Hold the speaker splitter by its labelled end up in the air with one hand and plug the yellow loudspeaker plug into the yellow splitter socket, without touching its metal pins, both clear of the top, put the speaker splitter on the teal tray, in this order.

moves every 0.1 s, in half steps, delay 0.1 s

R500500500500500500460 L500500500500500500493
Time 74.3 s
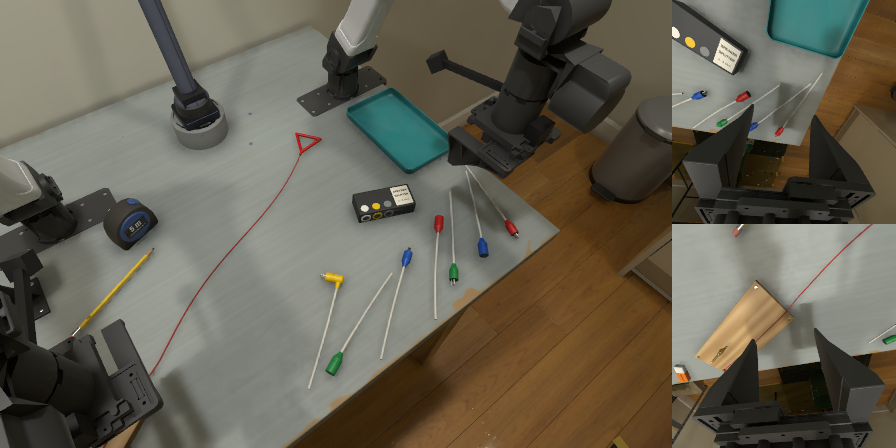C556 R434620278499600503581499559075 L553622366498600501580501560075

R515502500501496498460 L495504502500494504500
R540506503501490494468 L486512502502482510500
R566510505502484490500 L475518502503472517500
R584512513503478488500 L471520502504464520500
R589512522503476488500 L471520500504462521500
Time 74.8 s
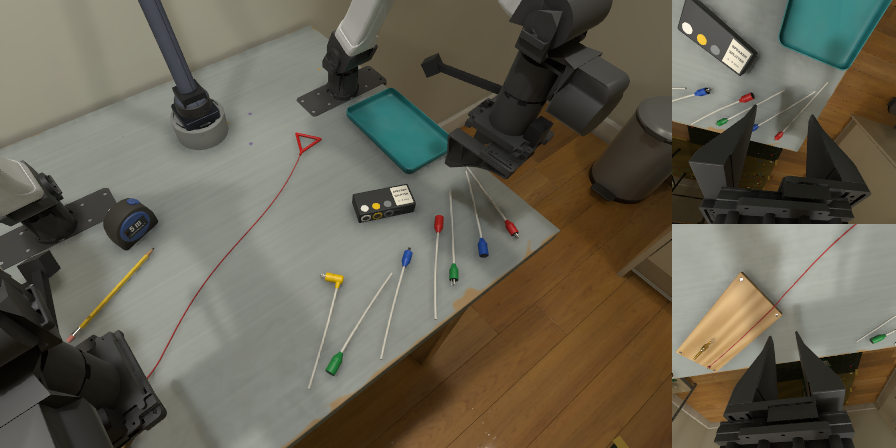C556 R442621279503600503576496565030 L550623366492600500572506569068

R590512529503476488500 L470518498505462522500
R588512533503476488500 L471516496506462520500
R587514535503476488500 L469514495506460520500
R585514540503476488500 L471510496508460521500
R583514544503476488500 L474508495508462521500
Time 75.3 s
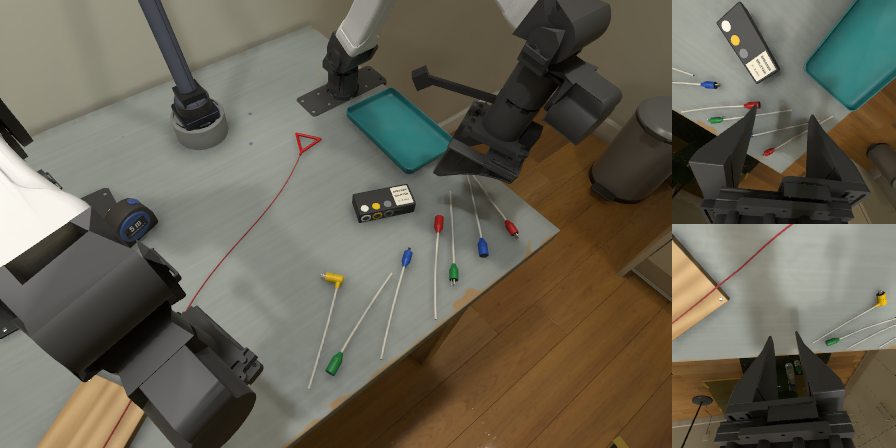C556 R463623287512599507561488578030 L543625365477597498545512588068

R584514548503476488500 L477506492508462521500
R583514550505476489500 L477506492508462521500
R578516555505476489500 L479506493510462522500
R574516559507476490500 L478506495512462523500
R572516565507476490500 L481506494512462523500
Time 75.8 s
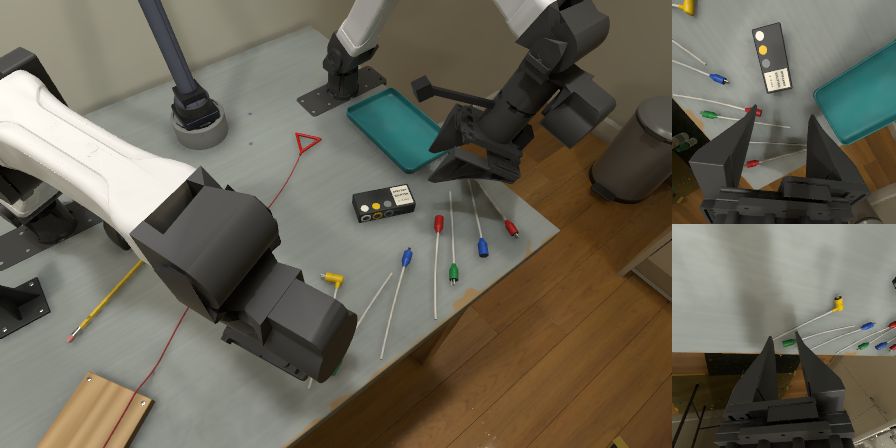C556 R482625299519597512544480588030 L538625362463593494514512598068

R570518569507476490500 L482506492514462524500
R564522572507476490500 L485508489514462524500
R562528576507476490500 L488514488512462523500
R553538568507482494500 L487526490509470519500
R538550552506488501500 L486540492507482514500
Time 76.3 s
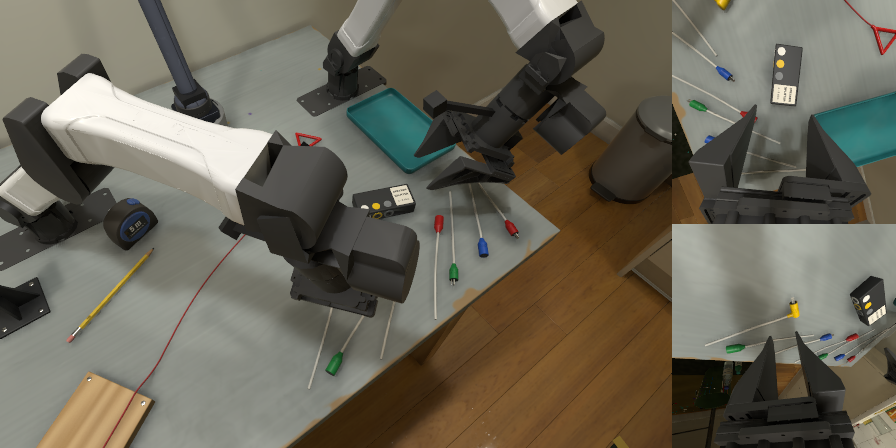C556 R497630315524595521525473593030 L534626360451586488482503598068

R523546537 L487538494505490509500
R512528518 L495524498
L496510498
hold
R500508504
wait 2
R488512503501500507496 L482508496499500502500
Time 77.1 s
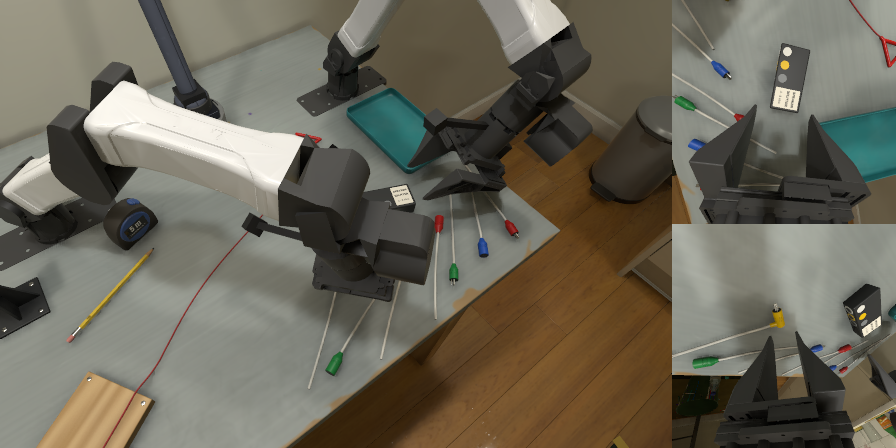C556 R501635321523595523521472594030 L533631359448585487476500597068

R476518505499500513500 L468514492498502504500
R475532506498500514500 L464530493500502504500
R482538507497500512500 L470540493500500504500
R495530506 L480540495
R502522505 L490534498502500505500
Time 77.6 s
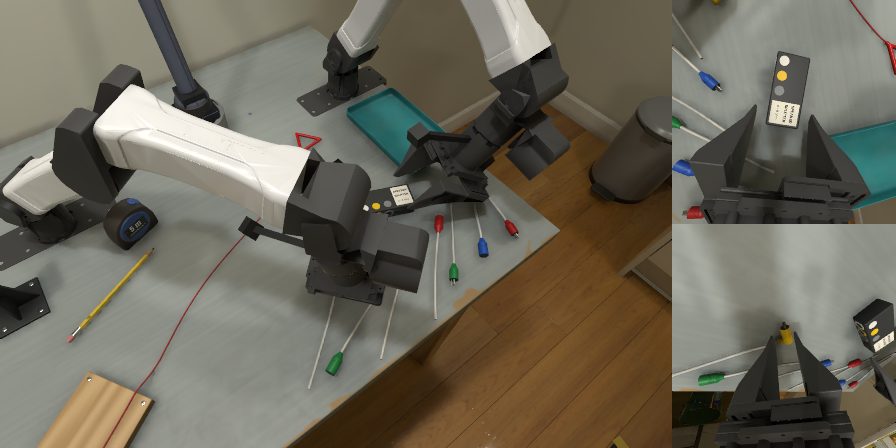C556 R497641322515596522523475594026 L527637358447584488477500597068

R503514503 L495524498
L494514499503500503500
hold
hold
hold
R500510504501500503493 L497506501499500502488
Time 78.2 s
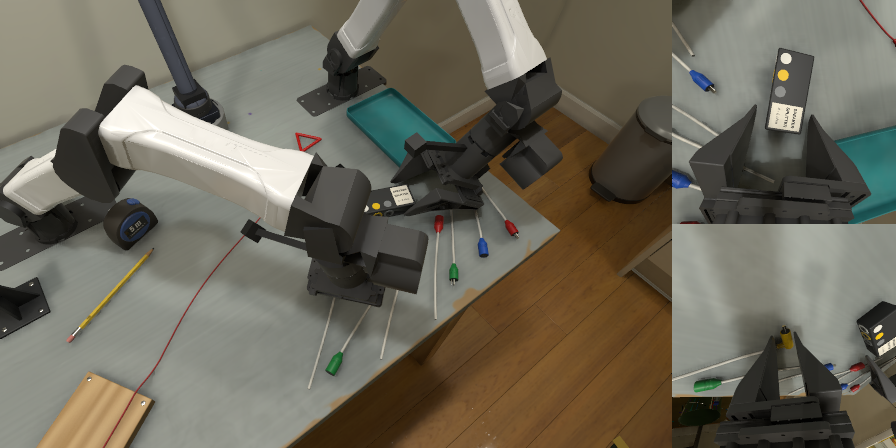C556 R498643322516596522523475594026 L526641358446583489477498597068

R500514509 L501508503
R502518510 L499508502497500501500
R502518510501500503500 L499508502
R501516507 L498506504
hold
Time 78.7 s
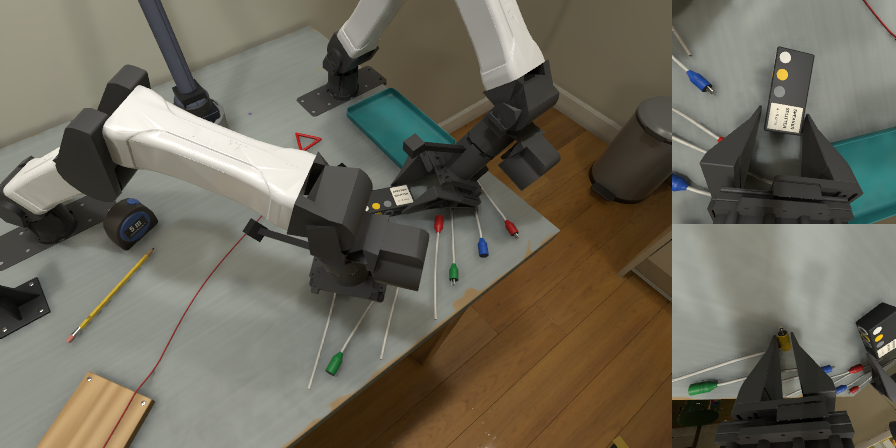C556 R498644323515596522522475594019 L527642358446583488477499597056

hold
L500502500
hold
hold
R501508503502502501500
R504508502
R503508503503502499500
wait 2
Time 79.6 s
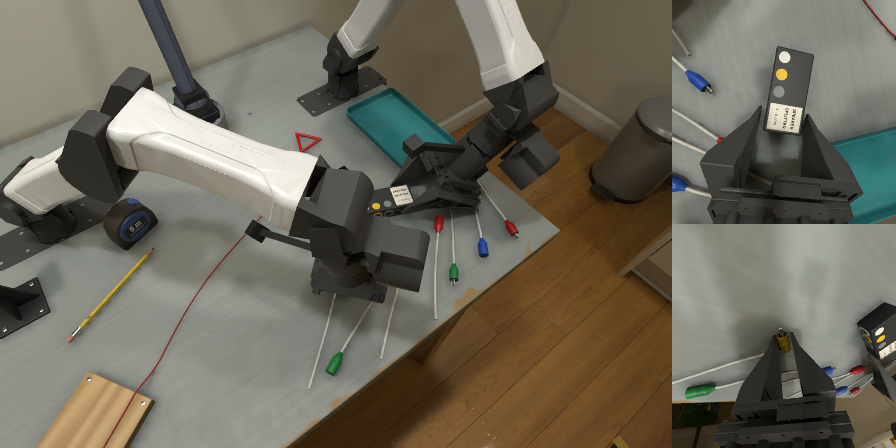C556 R498645323516596523523474594019 L527642358446583488477499597056

hold
R501506503
hold
hold
R501506503502502501482 L500502500499500502460
L500502500499500502460
L500502500499500502460
L500502500499500502490
L500502500499500502490
L500502500499500502490
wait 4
R500478496501504498500 L497480492496500500500
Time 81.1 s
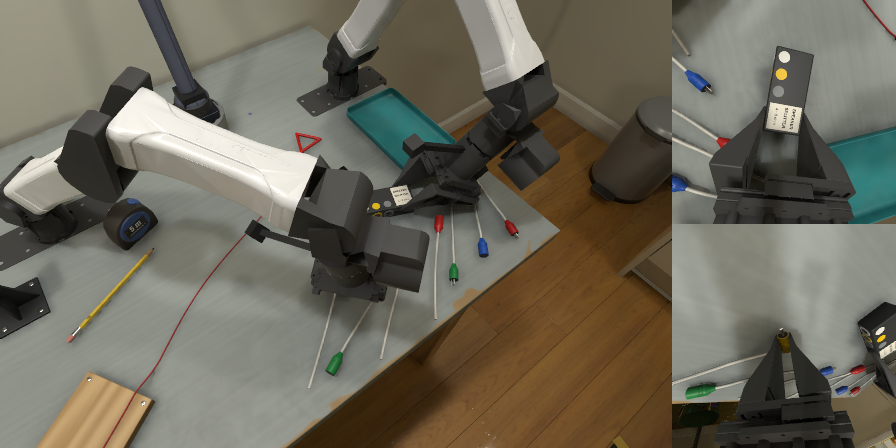C556 R498645323516596523523474594013 L527642358446583488478499597046

R497450488497508497500 L494458484495500498500
R489424480496514494500 L483434470492498494500
R483406468493522490500 L468422455490500493500
R473390457491528485500 L452416441486500492500
R463388451490534483500 L443418431484500493500
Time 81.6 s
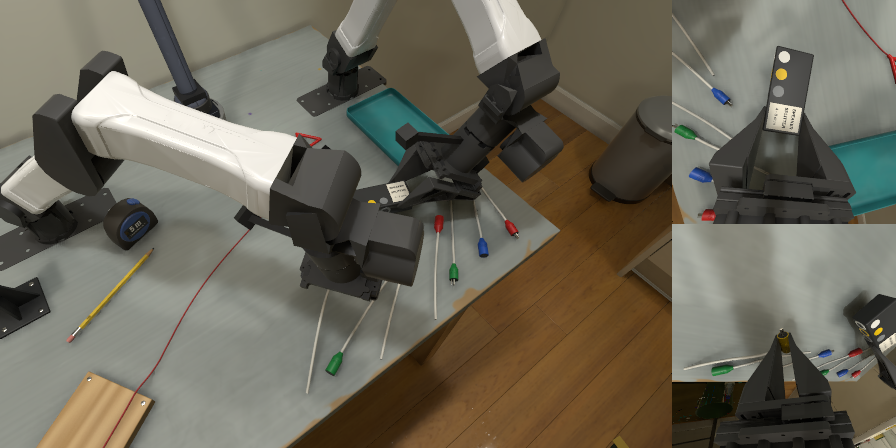C556 R495630318522596517534476591013 L521631351450585485478504597046

R456402447489536484500 L436428428484500493500
R453422448489538486500 L434438427484502491500
R450444449490538489500 L436454428487502490500
R452456450490538487500 L439466427489502491500
R455464449490538487500 L441472426489502491500
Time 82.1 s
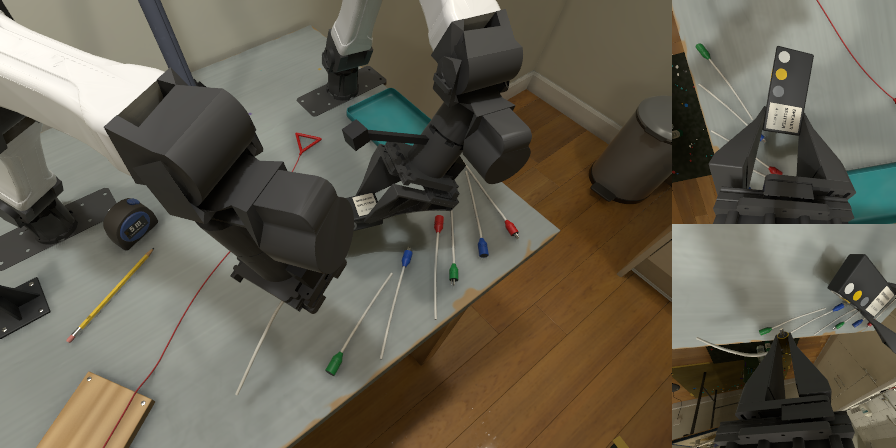C556 R485614306535594502556478580013 L508621336456587479480514597046

R454468451489538484500 L443478422487502490500
R454474451489538484500 L440486423487502490500
R453478453489538484500 L433488424486500492500
R452480455489538486500 L427486423485500493500
R448482459489538484500 L421480423483500494500
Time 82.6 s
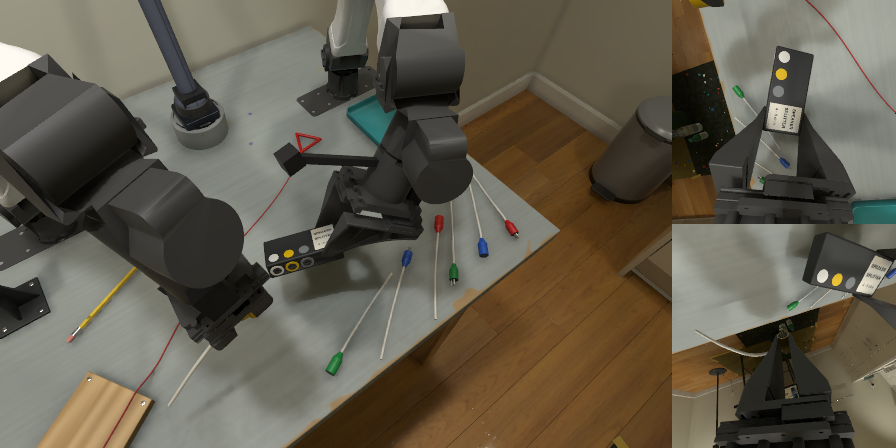C556 R474609295543589483575476561013 L493616319463588470483525595046

R447486461489538484500 L416476428482500496500
R446488463491538485500 L414474433482500496500
R450490469491534485500 L419476442483500499500
R455492473491532485500 L425476447482500501500
R463496479494524489500 L439478460487500501500
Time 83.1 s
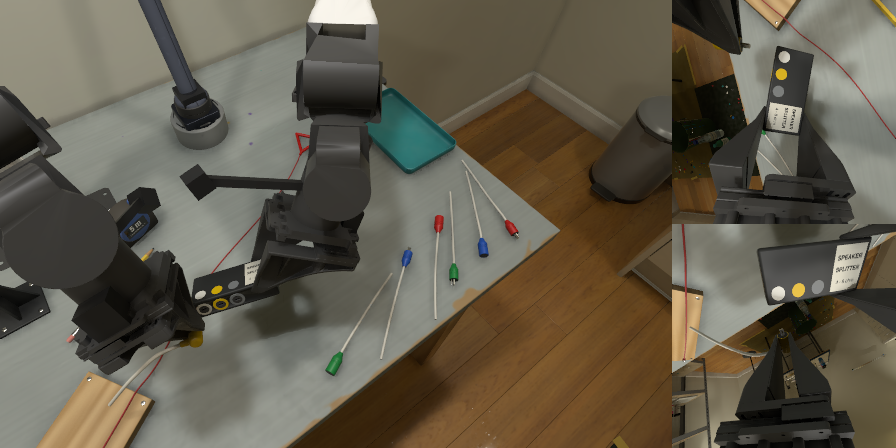C556 R462607286544582463587470538013 L474612305466585460484537592046

R476496485495516491500 L455482469488500501500
R486498492495510496500 L472486479
hold
R495496496
R497496497499502497500
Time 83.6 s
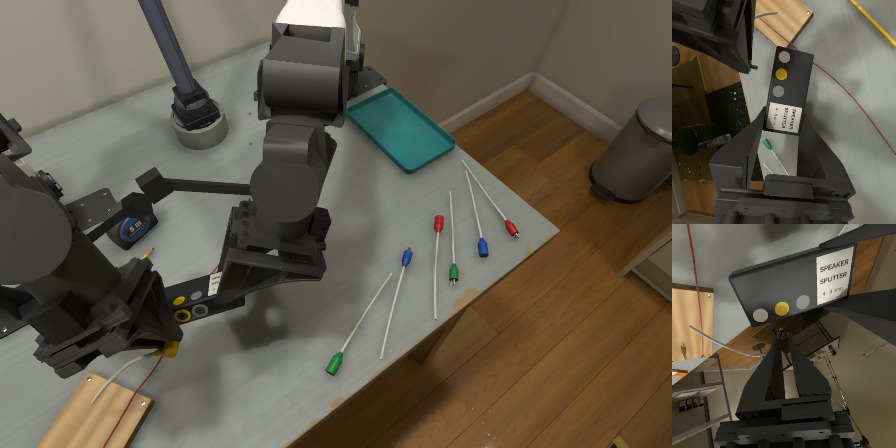C556 R458607284544579457589467531013 L467610301465583456484541590046

hold
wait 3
R505496509500496496500
R509498519501492494500
R508502521503492493500
R505502518
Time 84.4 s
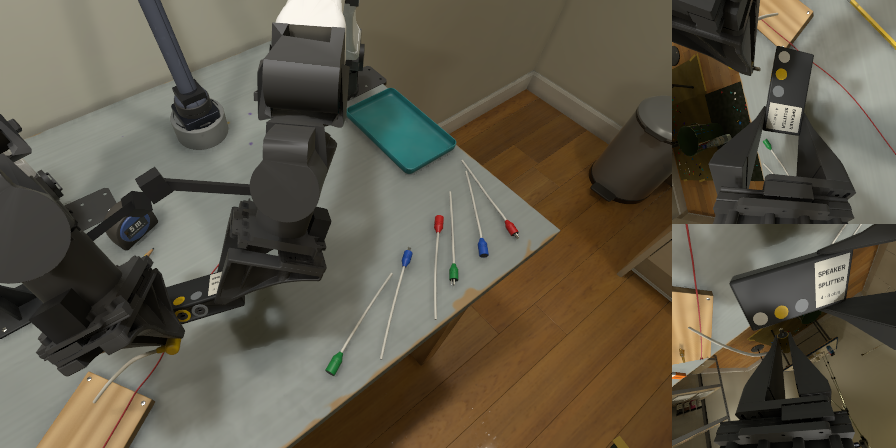C556 R459607286546579459588465533013 L467610301465583456484541590046

R504500511
hold
hold
R502496505500500496500
hold
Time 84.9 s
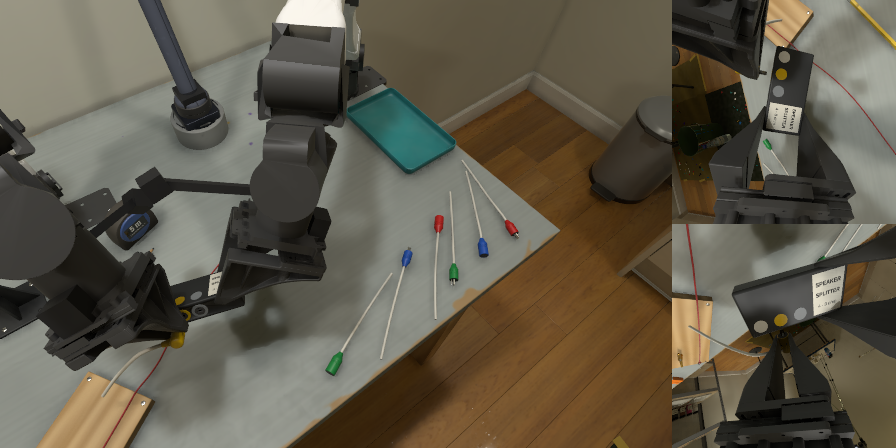C556 R459608287547579461587464533013 L467610301465583456484541590046

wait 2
R504498502
R502498501498500495500
R502500505
R502500510
R502500510
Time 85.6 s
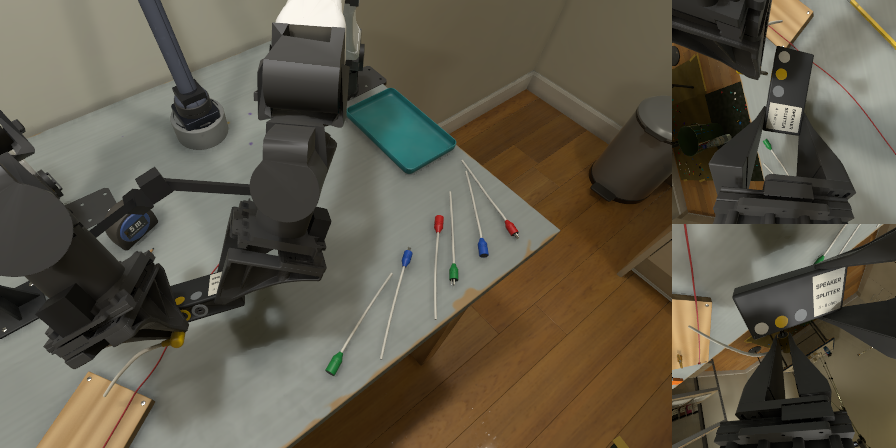C556 R459608288548578460587463533013 L467610301465583456484541590046

R501502512501498498500 L499492488496498500500
R495512526507496503500 L504476476488494501500
R488524543516494507500 L514456460479492504500
R476538559525490513500 L516434444468488503500
R468546576531488518500 L521416428458484505500
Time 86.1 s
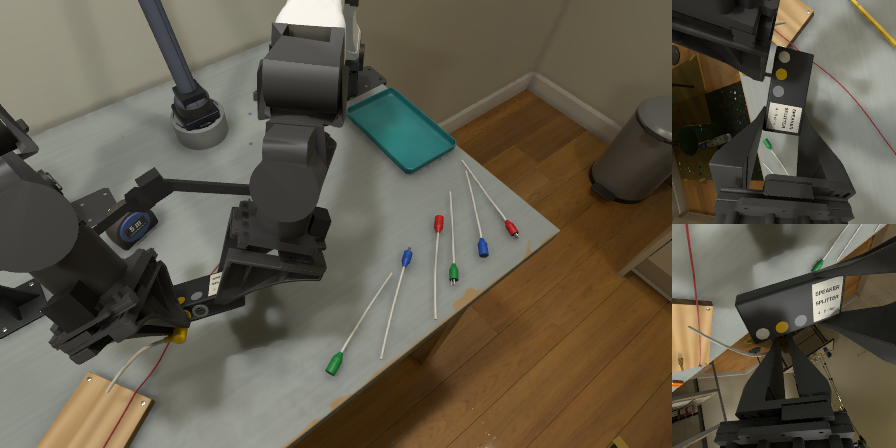C556 R459609289549578461587463533013 L467609301466583455483541590046

R466548577533488519500 L522412427456484505500
R467544573531488518500 L520414430458484505500
R475534555523490512500 L511432446467488505500
R483524538516494509500 L505450460477492503500
R484522535514494508500 L506452463477494503500
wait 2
R474536558525490513500 L513428442465488504500
R463550582533486519500 L522404422454482506500
R452562603544484524500 L530378404442478507500
